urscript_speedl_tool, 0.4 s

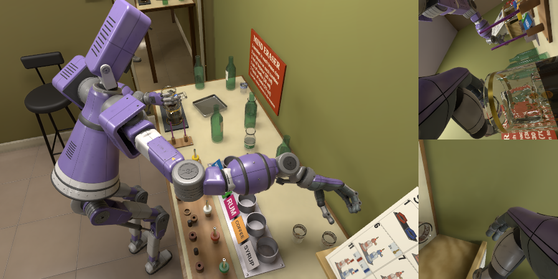R 362 755 455, 36 50 -79, 91 -1 42, 64, tips 15 7 124, 21 87 125, 4 86 125, -13 87 121. L -193 809 1162, 96 0 29, -27 42 87, 33, tips 15 -21 124, 24 -70 125, 6 -69 125, -10 -43 56. Base. Camera 956, -3 69 73, 100 4 0

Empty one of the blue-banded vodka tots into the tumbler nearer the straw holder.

speedl(in_tool([0.000, 0.000, 0.000, 0.00, 0.00, 0.00]), a=5) # right
rq_move(83) # right
set_thumb([0.000, 0.000, 0.000]) # right
set_index([0.000, 0.000, 0.000]) # right
set_middle([0.000, 0.000, 0.000]) # right
set_ring([0.000, 0.000, 0.000]) # right
speedl(in_tool([0.000, 0.000, 0.000, 0.00, 0.00, 0.00]), a=5) # left
rq_move(205) # left
set_thumb([0.000, 0.000, 0.000]) # left
set_index([0.000, 0.000, 0.000]) # left
set_middle([0.000, 0.000, 0.000]) # left
set_ring([0.000, 0.000, 0.000]) # left
set_base([0.000, 0.000, 0.000])
